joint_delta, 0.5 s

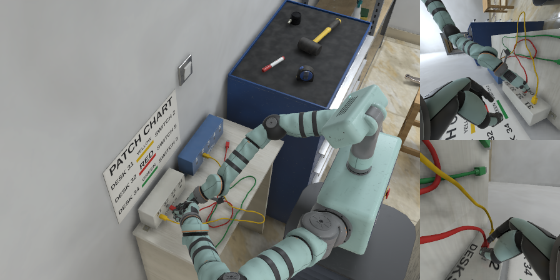R joints 81 6 -99 58 20 -29 34, 572 154 855, 75 -4 -66, 4 100 -1, 3, tips 13 30 104, 13 52 105, 6 38 53. L joints 96 92 -112 122 -13 1 41, 487 249 1032, 76 -3 -65, 2 100 -3, 16, tips 13 -20 104, 13 -59 105, 5 -37 62. Torso joints 286. Camera 8 892 2310, 32 -57 -76, -88 -48 -1

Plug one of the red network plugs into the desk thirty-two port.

R503492494472505525490497t501510497i502489496m500500501 L499499501498500501500499t500501500i499500500m500500500
